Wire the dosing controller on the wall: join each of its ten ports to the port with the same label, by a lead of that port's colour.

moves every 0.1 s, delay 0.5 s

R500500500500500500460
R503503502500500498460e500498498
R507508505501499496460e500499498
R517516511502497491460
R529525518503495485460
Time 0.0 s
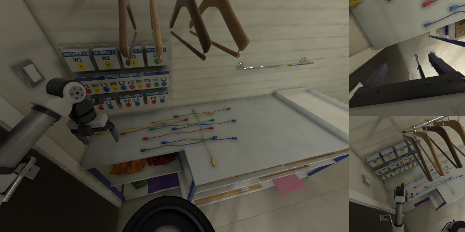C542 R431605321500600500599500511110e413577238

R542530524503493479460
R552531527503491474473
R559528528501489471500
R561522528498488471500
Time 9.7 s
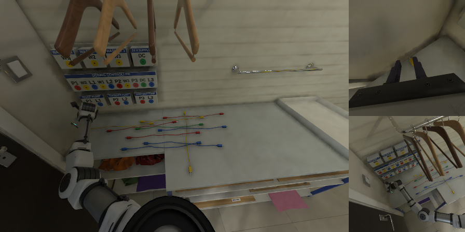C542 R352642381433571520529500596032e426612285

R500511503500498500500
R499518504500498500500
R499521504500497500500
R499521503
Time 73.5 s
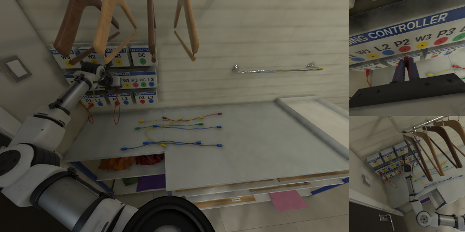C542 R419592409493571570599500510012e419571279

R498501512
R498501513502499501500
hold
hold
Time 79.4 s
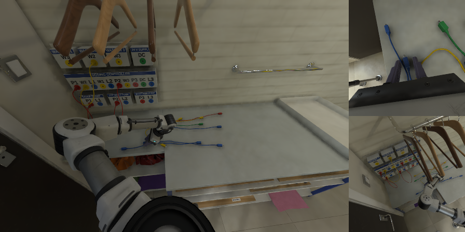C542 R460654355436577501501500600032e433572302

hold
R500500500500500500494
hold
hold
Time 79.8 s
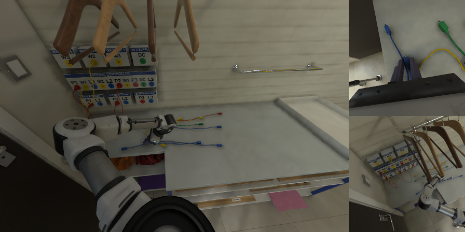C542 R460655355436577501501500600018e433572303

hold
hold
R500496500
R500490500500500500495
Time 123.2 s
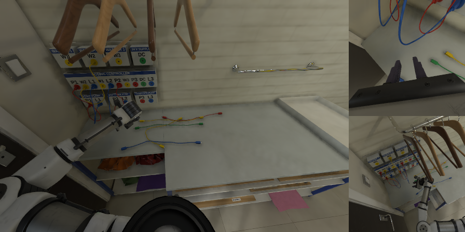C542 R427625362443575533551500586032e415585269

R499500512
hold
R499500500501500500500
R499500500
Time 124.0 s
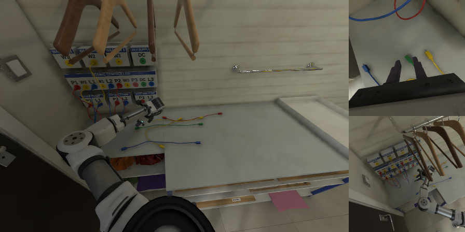C542 R445642384438577515524501597032e430585300

R491515503500493500500
R490520503500491500500
R491521502500493500500
R495520502
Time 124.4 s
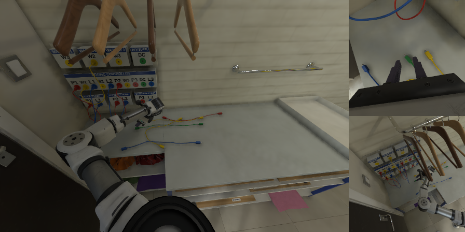C542 R444643384437576516524500597032e430585300

R498515501500499500500e502504502
R500510500e501501501
R500504500
hold
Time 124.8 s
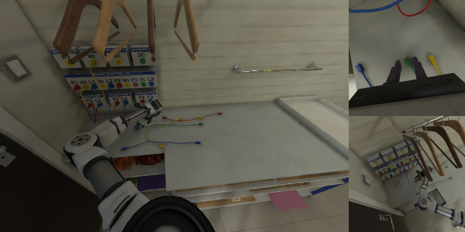C542 R441649385436576509514500599032e432589302

hold
R500500500500500500468
hold
hold
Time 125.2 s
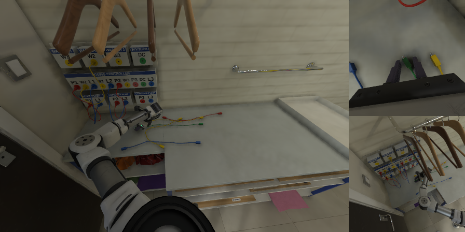C542 R440655385436576508513500599032e433592303

hold
hold
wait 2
R500494500
R500485500
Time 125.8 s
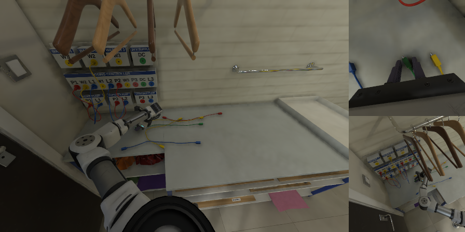C542 R440655385436576508513500599021e433592303

R500470501502504499500
R500458502504509499500e488477486
R501451504507518498500
R502450506509525497500e477475465
R504452506510529496500e476479458
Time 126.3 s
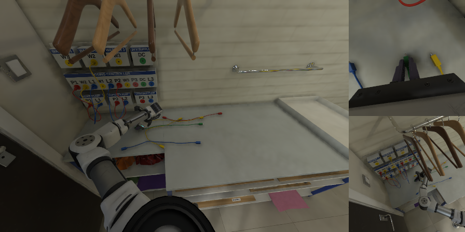C542 R440654385436576508513500599012e433592303

R506452505510530495500e477485454
R508453504510530493500e480491454
R510454502509530492500e483497456
R515455500508531491500e487501461
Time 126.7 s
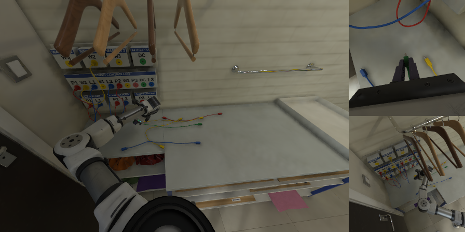C542 R440639386439577521526494596012e428585297

R519456497508531490500e490508467
R527459495507530489500e493512476
R532465497506530489500
R526474518504528489500
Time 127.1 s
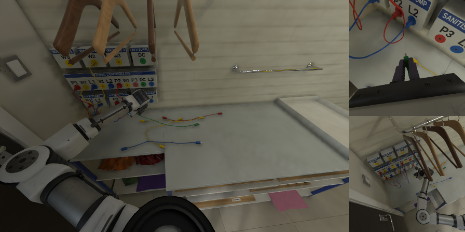C542 R442619388461575553562479576012e419577279

R514483542502524490500
R504492555501515493500e516507551
R499497553501506497500e517498546
R497499539
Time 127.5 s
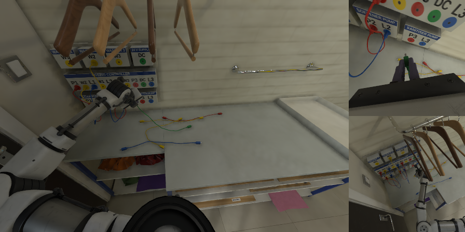C542 R449603387493572569582464545012e414579265

R498500525
R498501512
hold
hold
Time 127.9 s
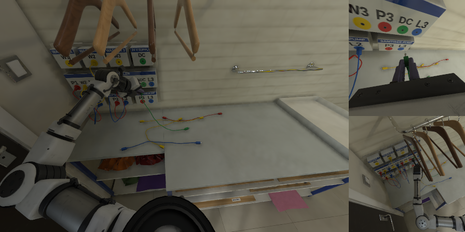C542 R457593400531567568586450510012e418585278

R499501500
hold
hold
R500500501
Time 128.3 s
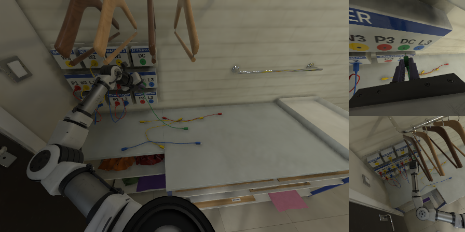C542 R457593412532566568586450508012e423584288

R498499506
R497498510
R498499512
R500501511
R500501510
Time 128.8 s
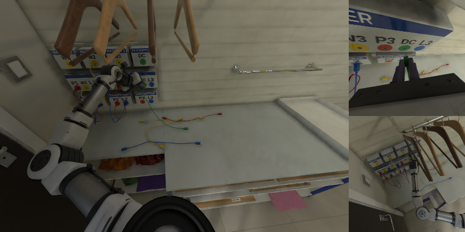C542 R456593412532566568586450509012e423584288

R499501510
R498501512
R498501513
R498501510
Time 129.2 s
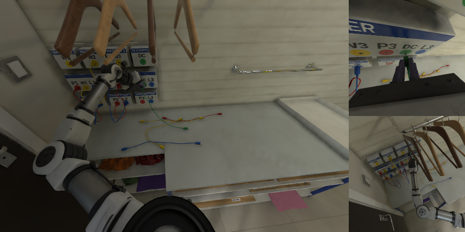C542 R456593416532566568586450509012e424584291

hold
R499501505
R499501501e496497494
R499501500e497498496
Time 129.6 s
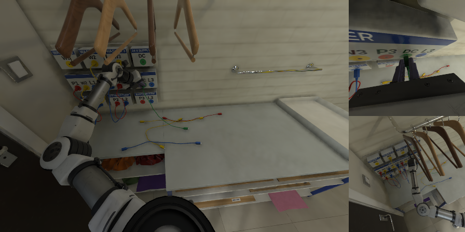C542 R456593419532567567586450509012e426584295

hold
hold
hold
R499500501500500500520
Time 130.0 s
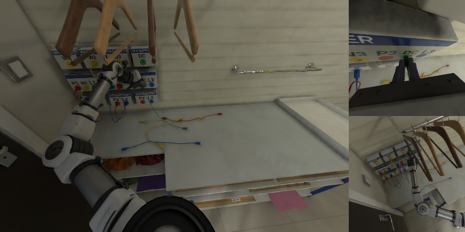C542 R456593419533567566586450509012e427584295

hold
hold
hold
hold
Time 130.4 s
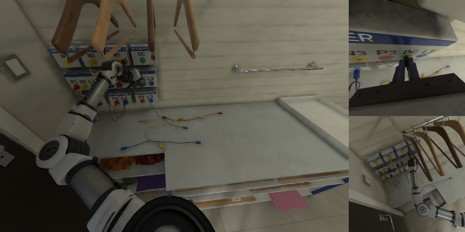C542 R456591418532566567586450509012e426581294

hold
R500500499
R499497496
R497494490
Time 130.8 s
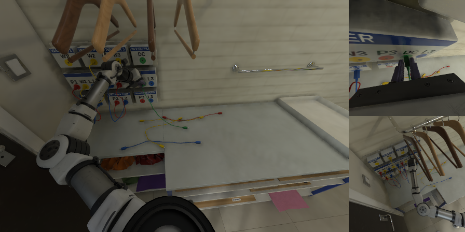C542 R455591419532567567586450508016e426581294

R497492478
R498493465500501501500
R501496450500504501500e480503459
R506500441500508502500e480507453
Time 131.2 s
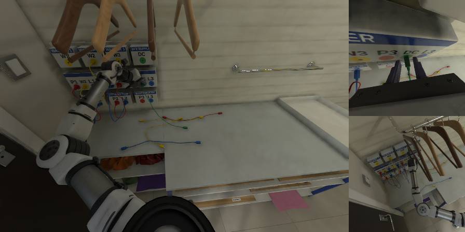C542 R455591418532566567586450509032e426581294

R513506439500516505500
R521513445501524508500
R530520458502529509500e496521484
R537526471503531508500e501520499
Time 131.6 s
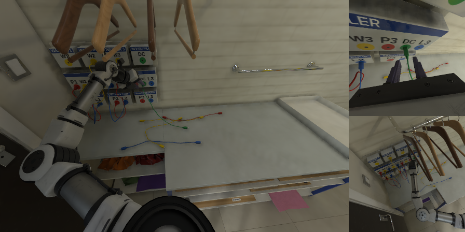C542 R454588407532567567587450508032e422582287

R542530483504532508500e505522511
R544532493505532508500e509522522
R544532500506531507500e512519528
R543531504507531506500e514518530
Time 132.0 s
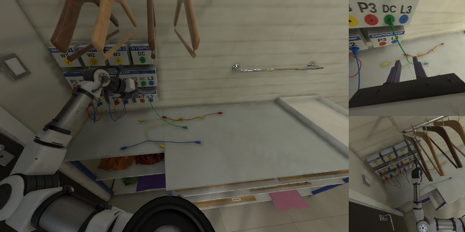C542 R461591384542569559589458485032e415587270

R542530507508530505500e517518532
R541531507509530504500e519517533
R541531507509530503500e521516532
R540531507509530503500e523515532
